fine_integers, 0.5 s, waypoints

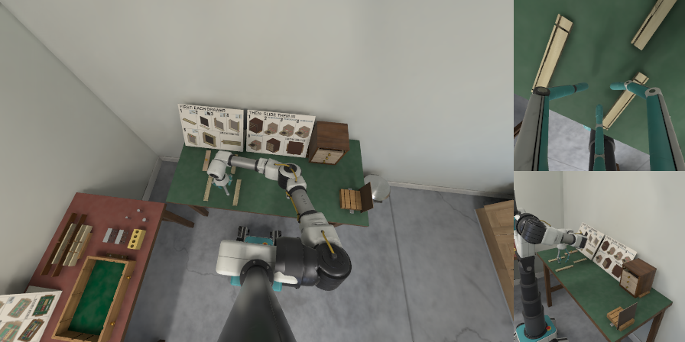R 386 245 41, 0 0 -100, 1 -100 0, 50, tips 0 -32 199, 27 16 199, -27 16 199. Base. Camera 36 3 1179, 39 5 -92, 12 -99 0
38583,24463,4121,31368,156,35,5047,0,-3190,19920,2726,1591,19935,-2711,1593,19941,0,0,0

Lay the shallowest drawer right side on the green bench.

38599,24567,4087,31362,153,30,5047,0,-3195,19916,2773,1623,19924,-2702,1537,19932,-91,10528,12
